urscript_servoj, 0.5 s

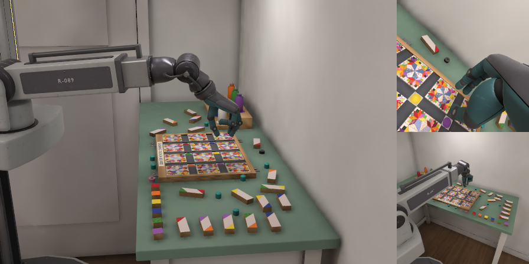R joints -6 95 54 11 -60 -17, 677 106 100, 0 0 -100, 94 35 0, 26, tips 15 27 122, 24 68 123, 6 69 123, -9 32 78, -18 32 70. Torso joints 550. Base. Camera 814 -1173 557, -16 93 -34, 99 17 0
servoj([-0.0970, 1.6641, 0.054, 0.1868, -1.0409, -0.3042])
rq_move(183)
set_thumb([0.015, 0.027, 0.122])
set_index([0.024, 0.068, 0.123])
set_middle([0.006, 0.069, 0.123])
set_ring([-0.009, 0.032, 0.078])
set_little([-0.018, 0.032, 0.070])
set_torso([0.550])
set_base([0.000, 0.000, 0.0000])

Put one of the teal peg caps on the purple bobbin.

servoj([0.1343, 1.6277, 0.066, 0.3629, -1.0889, -0.6332])
set_ring([-0.009, 0.031, 0.078])
set_little([-0.018, 0.032, 0.071])
